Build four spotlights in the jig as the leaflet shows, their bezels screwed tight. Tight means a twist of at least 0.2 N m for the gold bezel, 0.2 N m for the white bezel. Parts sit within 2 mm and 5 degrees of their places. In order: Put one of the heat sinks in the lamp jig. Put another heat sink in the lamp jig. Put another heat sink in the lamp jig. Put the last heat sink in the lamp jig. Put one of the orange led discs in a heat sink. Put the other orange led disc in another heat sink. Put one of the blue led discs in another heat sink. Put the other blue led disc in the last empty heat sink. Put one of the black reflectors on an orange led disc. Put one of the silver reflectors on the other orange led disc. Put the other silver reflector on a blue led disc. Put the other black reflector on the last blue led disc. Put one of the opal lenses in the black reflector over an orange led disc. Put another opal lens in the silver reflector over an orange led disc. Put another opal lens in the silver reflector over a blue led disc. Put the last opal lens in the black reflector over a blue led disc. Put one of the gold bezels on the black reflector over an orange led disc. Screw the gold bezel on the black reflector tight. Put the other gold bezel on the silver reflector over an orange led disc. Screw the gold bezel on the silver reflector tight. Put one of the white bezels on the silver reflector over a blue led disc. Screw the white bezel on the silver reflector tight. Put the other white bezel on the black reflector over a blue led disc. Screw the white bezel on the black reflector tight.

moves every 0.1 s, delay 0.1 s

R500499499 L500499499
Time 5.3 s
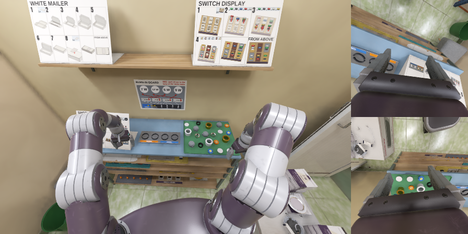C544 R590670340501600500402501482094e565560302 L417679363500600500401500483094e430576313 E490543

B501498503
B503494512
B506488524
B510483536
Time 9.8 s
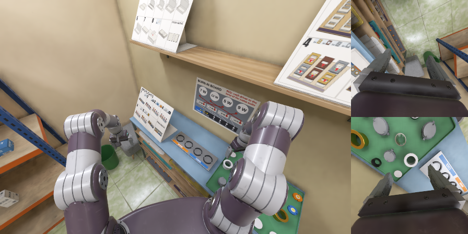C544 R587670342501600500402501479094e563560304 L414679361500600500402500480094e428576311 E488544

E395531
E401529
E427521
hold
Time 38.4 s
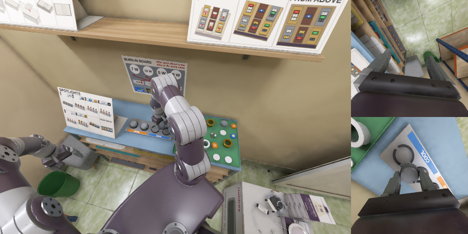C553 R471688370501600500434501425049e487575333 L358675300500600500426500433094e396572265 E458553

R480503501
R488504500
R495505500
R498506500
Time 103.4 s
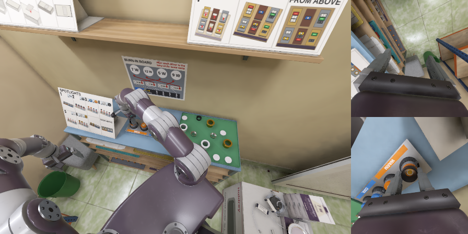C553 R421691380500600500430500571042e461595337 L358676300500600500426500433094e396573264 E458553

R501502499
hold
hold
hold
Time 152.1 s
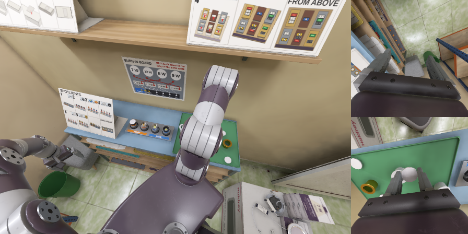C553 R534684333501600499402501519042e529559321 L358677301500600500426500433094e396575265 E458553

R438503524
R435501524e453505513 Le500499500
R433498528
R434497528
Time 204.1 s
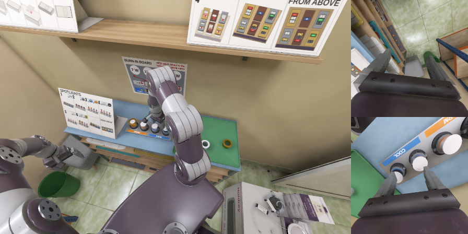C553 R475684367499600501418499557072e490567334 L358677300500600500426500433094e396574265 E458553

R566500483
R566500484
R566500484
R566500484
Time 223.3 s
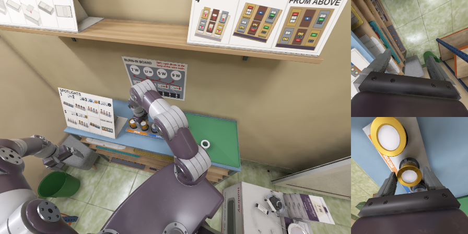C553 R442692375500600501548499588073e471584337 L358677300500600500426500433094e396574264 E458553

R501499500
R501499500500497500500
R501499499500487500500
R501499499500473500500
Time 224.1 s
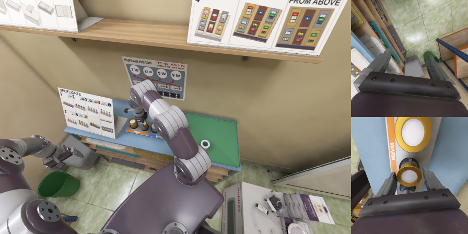C553 R442692375500600501485499599069e471584337 L358677300500600500426500433094e396574264 E458553

R501499500499441500500
R501499500500441500500
R501499499500441500500
R501499499500441500500
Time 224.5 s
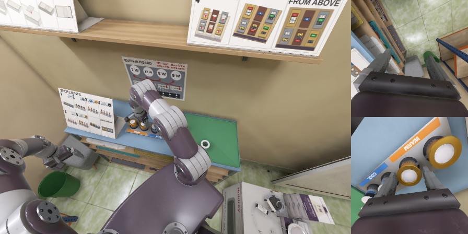C553 R442692375500600500410500544069e471584338 L358677300500600500426500433094e396574264 E458553

R500499499500441501500
R500499499500441501500
R501499499500441500500
R501499500500441500500
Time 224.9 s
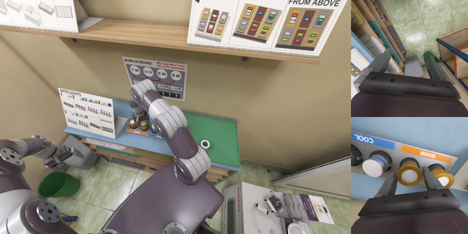C553 R442692375500600501404500471069e471584338 L358677300500600500426500433094e396574264 E458553

R500499500500441500500
R500499499500441500500
R501499499500441500500
R501499499500441500500
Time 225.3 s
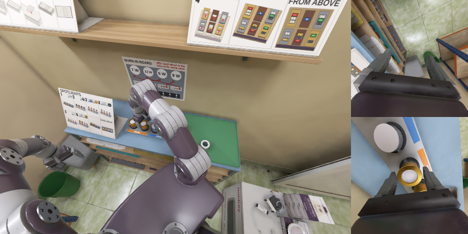C553 R442692375500600500460500408069e471584338 L358677300500600500426500433094e396574264 E458553

R501499499500441500500
R501499499500443500500
R501499500500452500500
R500499500500464500482
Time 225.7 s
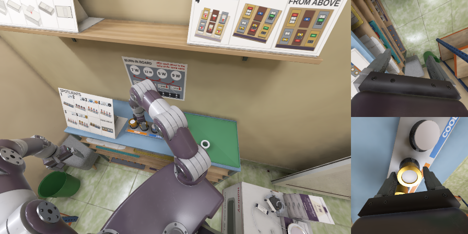C553 R442692375500600500547500412069e471584338 L358677300500600500426500433094e396574264 E458553

R500499499500480500500
hold
hold
hold
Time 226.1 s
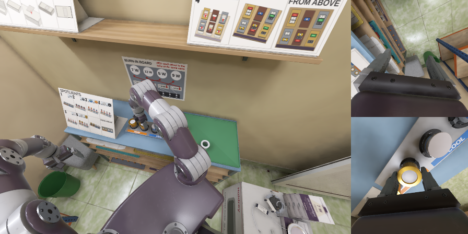C553 R442692375500600500562500422059e471584338 L358677300500600500426500433094e396574264 E458553

R501499499500500500491
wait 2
R501500499500512500500
R501501499500526500500
R501501499500540500500
R501501499500550500500
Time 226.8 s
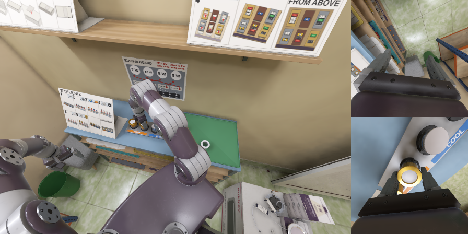C553 R442692375500600501541501409059e471584338 L358677300500600500426500433094e396574264 E458553

R501501500500555500500
R501501500500555500500
R501500500500555500500
R501501500500556500500
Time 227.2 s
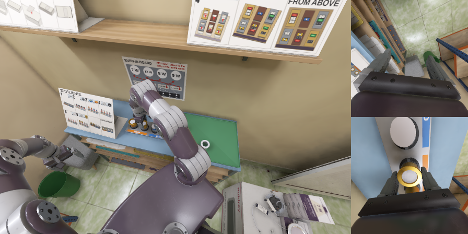C553 R442693375500600501466501406059e471584338 L358677301500600500426500433094e396575265 E458553

R501501500500556500500
R501501500500555500500
R501500500500555500500
R501500500500556500500
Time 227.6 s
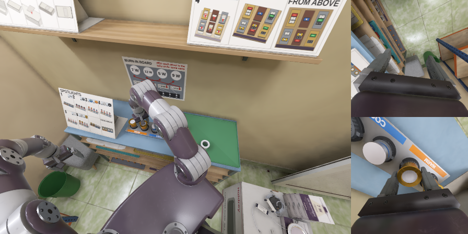C553 R442693375500600500408500460059e471584338 L358677301500600500426500433094e396575265 E458553

R501501500500556500500
R501501500501555500500
R501501500501555500500
R501500500500555500500
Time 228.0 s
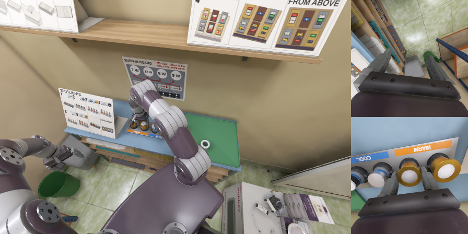C553 R442693375500600500404500529059e471584338 L358677300500600500426500433094e396574265 E458553

R501500500500555500500
R501500500500554500500
R501501500501548500500
R501501500500541500500
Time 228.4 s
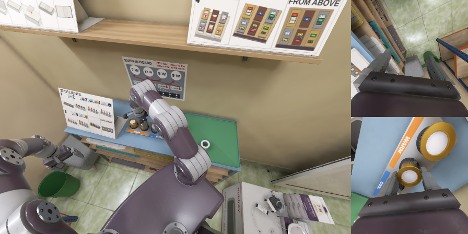C553 R442693375500600500454500589059e471584338 L358677300500600500426500433094e396574264 E458553

R501500500500533500500
R502500500500526500500
R502500500501520500500
R501500500501516500500
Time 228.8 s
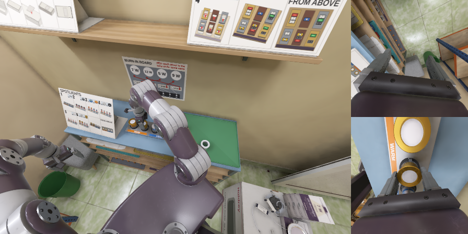C553 R442693375500600500502500600059e471584338 L358677300500600500426500433094e396574264 E458553

R501500500500509500500
hold
hold
R501500500501501500514
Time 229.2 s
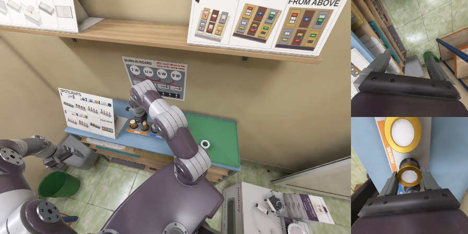C553 R442693375500600500516500599059e471584338 L358677300500600500426500433094e396574264 E458553

R501500500501501500513
hold
hold
hold
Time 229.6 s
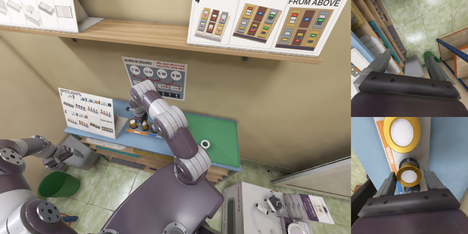C553 R442693375500600500517500599072e471584338 L358677300500600500426500433094e396574264 E458553

R501495499
R501490499
R501485499
R501483499500499500500
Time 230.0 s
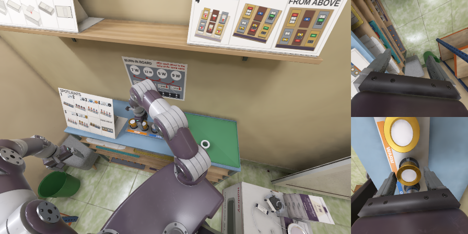C553 R442691375500600501517499599072e471583337 L358677300500600500426500433094e396574264 E458553

R506484499500494500500
R513488498500487499500
R524492498499478499500
R535494498499471500500
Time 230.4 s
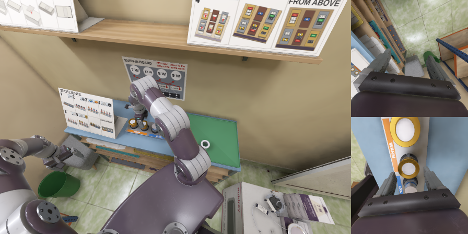C553 R446685375500600501504499600072e475577336 L358677300500600500426500433094e396574264 E458553

R546496498500467500500
R555498497500467500500
R561499496500467500500
R564500496500467499500
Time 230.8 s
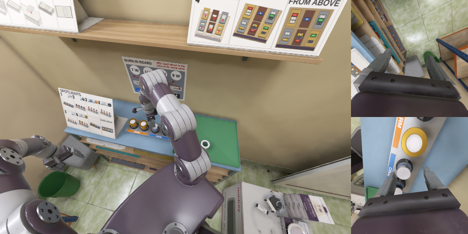C553 R462684374500600501463499593072e483572336 L358677300500600500426500433094e396574264 E458553

R566501496500467499500
R565501496499467499500
R562501496500467499500
R558501497500466499500
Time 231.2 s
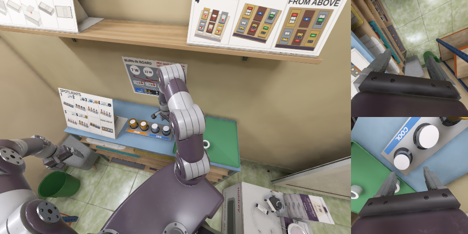C553 R492684372500600500421499561072e502567338 L358677300500600500426500433094e396575264 E458553

R550502497500466499500
R540503497500468499500
R529506498500473499500
R520508499500478499500
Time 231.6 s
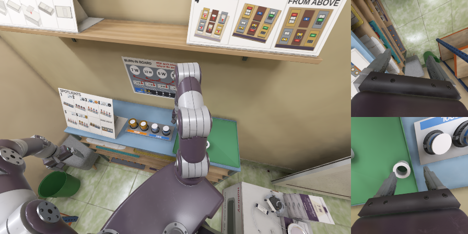C553 R511686371499600501402499518072e513567340 L358677300500600500426500433094e396575264 E458553

R512509499500486499500
R507509499500493499500
R503509499
R501508499
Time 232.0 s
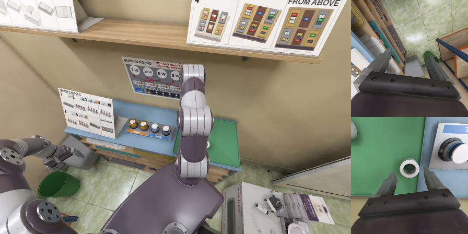C553 R515689371500600500400500500072e515569341 L358677300500600500426500433094e396575264 E458553

R500506499
R500502499
R500500499
hold
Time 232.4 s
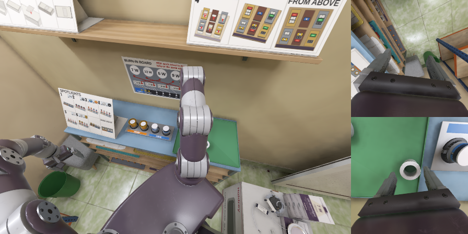C553 R516692371500600500400500500072e515572342 L358677300500600500426500433094e396575264 E458553

hold
R500504500
R499509500
R499513500
R500513500
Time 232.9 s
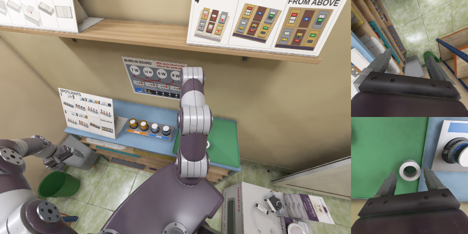C553 R515695372500600500400500500072e514575344 L358677300500600500426500433094e396575264 E458553

R500510500
R500506499501500501479
hold
R500500498500500500500
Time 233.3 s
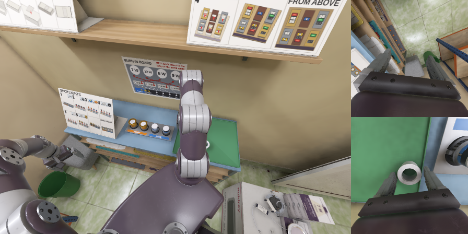C553 R515699372500600501400500500058e515577346 L358677300500600500426500433094e396575264 E458553

hold
R500498499
R500492499500500500492
R500484499500499500500
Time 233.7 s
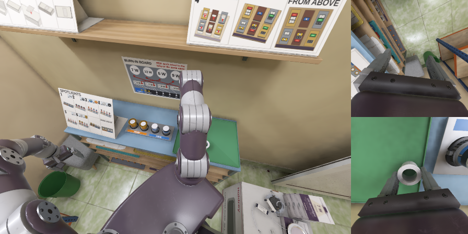C553 R515699372500600500400500500059e515577346 L358677300500600500426500433094e396575264 E458553

R496473499500492500500
R491464499500483500500
R483465498500471500500
R476471498500461500500
